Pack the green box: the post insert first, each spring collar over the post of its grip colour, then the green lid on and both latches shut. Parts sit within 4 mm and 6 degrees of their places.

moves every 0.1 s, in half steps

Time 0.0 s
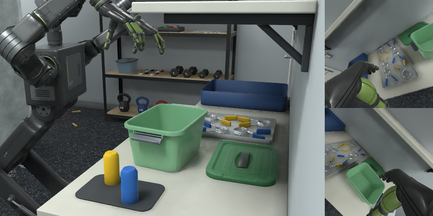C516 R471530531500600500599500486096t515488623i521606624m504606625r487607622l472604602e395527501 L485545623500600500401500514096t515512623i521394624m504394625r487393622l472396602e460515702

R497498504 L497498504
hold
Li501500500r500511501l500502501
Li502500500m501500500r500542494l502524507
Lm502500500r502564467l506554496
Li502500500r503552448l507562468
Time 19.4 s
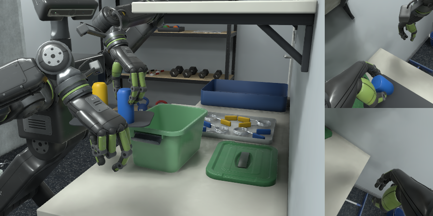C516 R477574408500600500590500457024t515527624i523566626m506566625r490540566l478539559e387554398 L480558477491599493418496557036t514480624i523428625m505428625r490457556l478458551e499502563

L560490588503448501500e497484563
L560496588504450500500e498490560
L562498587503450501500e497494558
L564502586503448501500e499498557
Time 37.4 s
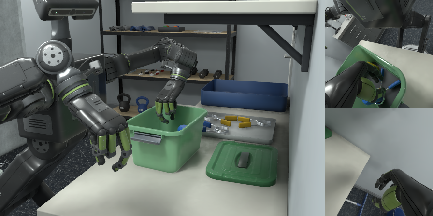C516 R477574408500600500590500457024t515527624i523566626m506566625r490540566l478539559e387554398 L507593544513599506573486567019t515470625i524436625m506436625r490461565l478461559e505544627

L511400517r500499501
L529416532t500501500i500499500m500499500l501500501
L550452555
L567484575501498502500t500502500i500498500m500498500
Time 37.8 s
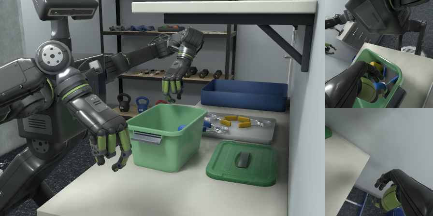C516 R477574408500600500590500457024t515527624i523566626m506566625r490540566l478539559e387554398 L515578552513599506573486567021t515471625i524435625m506435625r490460566l479461560e502541629

L574504585498494501500e474518532
L574512585497490499500e475516529
L573520581497486499500
L572528580497480499500
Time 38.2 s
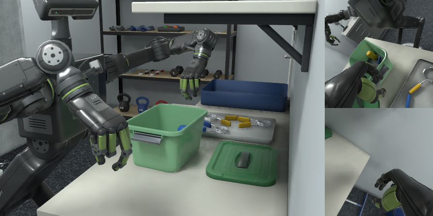C516 R477573408500600500590500457024t515527624i523566626m506566625r490540566l478539559e387554398 L531582571512599504567489574023t515472625i524434625m506434625r490460566l479461560e497546636

L571534578495474498500
L569538579494468497500
L569540579493468495500
L568540577493468495500
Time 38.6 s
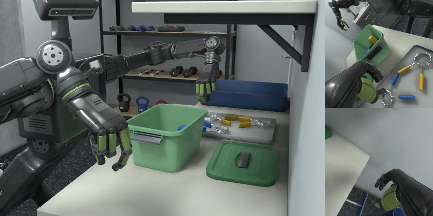C516 R477573408500600500590500457024t515527624i523566626m506566625r490540566l478539559e387554398 L546590588513599502548492588023t515472625i524434625m506434625r490460566l479461560e492551641

L567540575493468495500
L569540574493468495500e495506503
L569540574493466495500e504502498
L566538574493468495500
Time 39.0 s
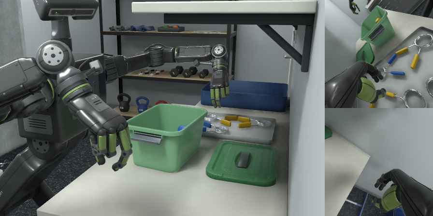C516 R477573408500600500590500457024t515527624i523566626m506566625r490540566l478539559e387554398 L562600605516599500524496597023t515472625i524434625m506434625r490460566l479461560e491553641

L563538571494470494500
L558534562496472493500
L546524548496478493500
L530516531497486495500
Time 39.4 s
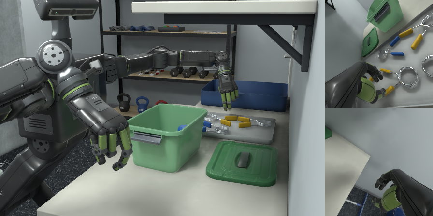C516 R477573408500600500590500457024t515527624i523566626m506566625r490540566l478539559e387554398 L573607618520598499506499600023t515472625i524434625m506434625r490460566l479461560e495555639

L515506515
L505500504502498499500
hold
hold
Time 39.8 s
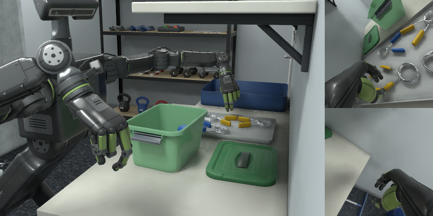C516 R477573408500600500590500457024t515527624i523566626m506566625r490540566l478539559e387554398 L574607619520598500504499600023t515472625i524434625m506434625r490460566l479461560e496555638

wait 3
L498496496
hold
hold
L498498501
hold
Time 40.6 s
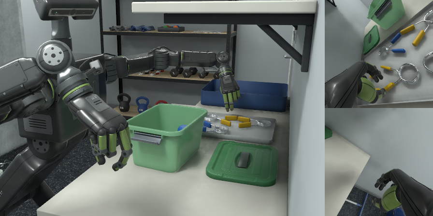C516 R477573408500600500590500457024t515527624i523566626m506566625r490540566l478539559e387554398 L574607619520598500504499600023t515472625i524434625m506434625r490460566l479461560e496555638

L498506501
L497518499
L497528499
L498534501
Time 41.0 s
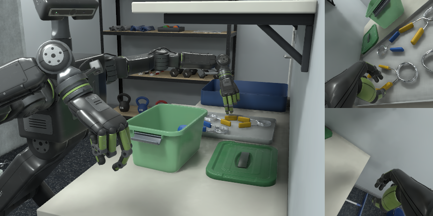C516 R477573408500600500590500457024t515527624i523566626m506566625r490540566l478539559e387554398 L574611619520598500504499600023t515472625i524434625m506434625r490460566l479461560e496557638

L498534501499498498500
L497530499
L498518501
L498506501
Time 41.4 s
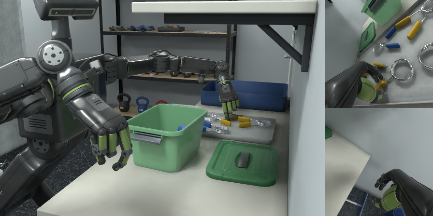C516 R477573408500600500590500457024t515527624i523566626m506566625r490540566l478539559e387554398 L574618619521598500503499600023t515472625i524434625m506434625r490460566l479461560e496559638

hold
hold
Lt500493500i500505500m500504500
hold
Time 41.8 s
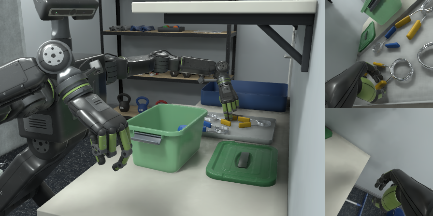C516 R477573408500600500590500457024t515527624i523566626m506566625r490540566l478539559e387554398 L574618619521598500503499600019t515470625i524436625m506436625r490460566l479461560e496559638

Li500505500m500504500
Lt500494499i500505500m500504500
Lt500494499i500505500m500504500
Lt500495500i500505500m500504500
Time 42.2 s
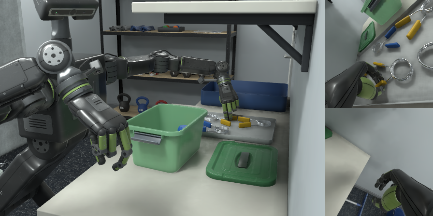C516 R477573408500600500590500457024t515527624i523566626m506566625r490540566l478539559e387554398 L574618619521598500503499600009t515464625i524441626m506440625r490460566l479461560e496559638

Lt500501500i500501500m500502500
Lt501490497i499506498m500504498r500500499l500500499
Lt502480492i498510496m500508496r500500497l500500497
Lt503472487i497514494m499511494
Lr500500497
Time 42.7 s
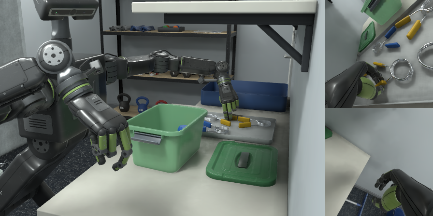C516 R477573408500600500590500457024t515527624i523566626m506566625r490540566l478539559e387554398 L574618619521598500503499600005t515462624i524442626m506442625r490460564l479460557e496559638

Lt503474488i497514494m499512494r500500497l501499498
Ll501499498
Lt504474489r500500497l501499498
Lr500500497l500500498
L499486498
L499466498r500499497l500500498
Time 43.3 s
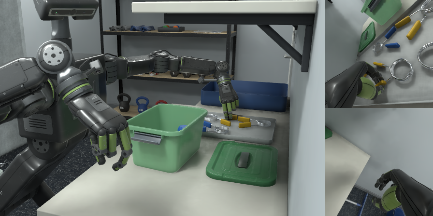C516 R477573408500600500590500457024t515527624i523566626m506566625r490540566l478539559e387554398 L574617619521598500503499600005t515462624i523442625m506442625r490460559l479460554e496559638

L492446489e490480507
L479430473l500499498e480476517
L466424453e472480524
L457428437r499499499
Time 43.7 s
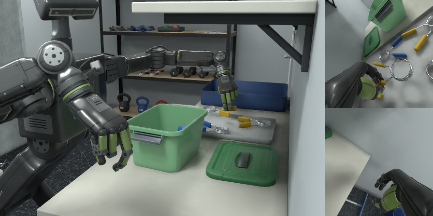C516 R477574408500600500590500457024t515527624i523566626m506566625r490540566l478539559e387554398 L570604613521598500503499600005t515462624i523442625m506442625r490459557l478459552e491554642

L454430430
L453432428
L453434425499500503500r500499499l500500499
L453436423
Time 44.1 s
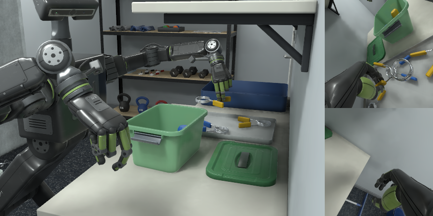C516 R477573408500600500590500457024t515527624i523566626m506566625r490540566l478539559e387554398 L561589597521598500503499600005t515462624i523442625m506442625r490458556l478459551e486553645

L450442422
L448450419
L446462415498498501500
L444472412
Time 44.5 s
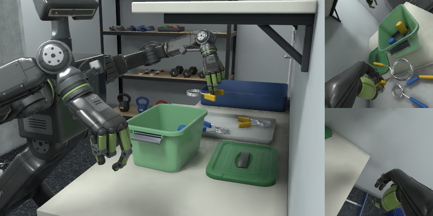C516 R477573408500600500590500457024t515527624i523566626m506566625r490540566l478539559e387554398 L550579579521598500502499600005t515462624i523442625m506442625r490458556l478459551e486552645

L444484412e508486494
L442494408e516482487
L442498408e522480482
L443500410
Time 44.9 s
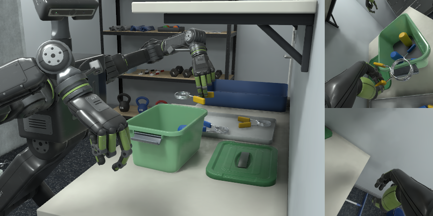C516 R477573408500600500590500457024t515527624i523566626m506566625r490540566l478539559e387554398 L537577559520598500502500600005t515462624i523442625m506442625r490458556l478459551e490548642

L443498410
L442500408500498500500
L443498410
L443498410e542460446
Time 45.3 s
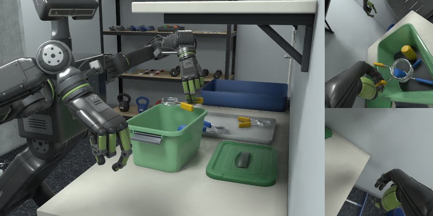C516 R477573408500600500590500457024t515527624i523566626m506566625r490540566l478539559e387554398 L525577539521598500502499600005t515462624i523442625m506442625r490458556l478459551e499542633

L445498414e539456441
L448498419e537460437
L457500432498498501500e531468443
L468498452
